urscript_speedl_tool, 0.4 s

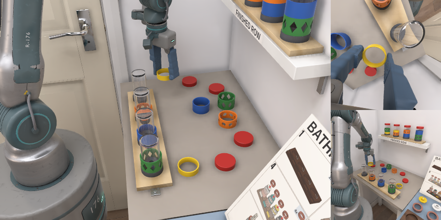R -50 537 951, -2 100 3, -77 -3 63, 55. Camera 639, -3 59 80, 100 5 0

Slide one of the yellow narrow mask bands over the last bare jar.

speedl(in_tool([0.100, 0.084, -0.108, 0.00, 0.00, 0.00]), a=5)
rq_move(116)
